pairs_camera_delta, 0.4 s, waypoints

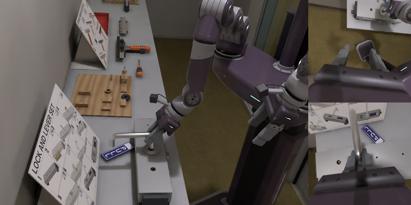R -19 124 1145, -64 67 37, -11 -56 82, 18. L 276 77 880, -41 67 62, 5 -67 74, 60. Base. Camera 879, 8 -82 -56

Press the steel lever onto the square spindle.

R: position x=+0 y=+1 z=+0 rotation rx=-0.1 ry=+1.1 rz=+0.4 grip=-18 | L: position x=+1 y=-1 z=-1 rotation rx=-0.3 ry=+0.5 rz=+0.1 | base forward=+0 left=+0 turn_left=+0.0
